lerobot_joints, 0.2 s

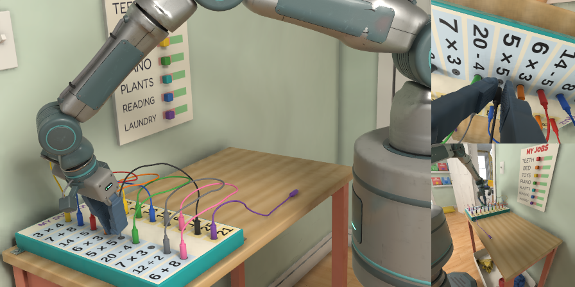R joints -17 63 72 -20 62 146, 640 103 65, -16 -36 -92, 90 -44 2, 10. Torso joints 179. Base. Camera 187 1064 535, 23 -93 -29, -97 -22 -5
{"j1.pos": -16.7, "j2.pos": 63.2, "j3.pos": 71.9, "j4.pos": -20.3, "j5.pos": 61.7, "j6.pos": 145.6, "grip.pos": 11, "t1.pos": 179.0, "forward.pos": 0.0, "left.pos": 0.0, "turn_left.pos": 0.0}

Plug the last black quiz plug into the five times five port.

{"j1.pos": -16.7, "j2.pos": 63.7, "j3.pos": 71.8, "j4.pos": -20.4, "j5.pos": 61.1, "j6.pos": 145.9, "grip.pos": 0, "t1.pos": 179.1, "forward.pos": 0.2, "left.pos": -0.1, "turn_left.pos": 0.0}
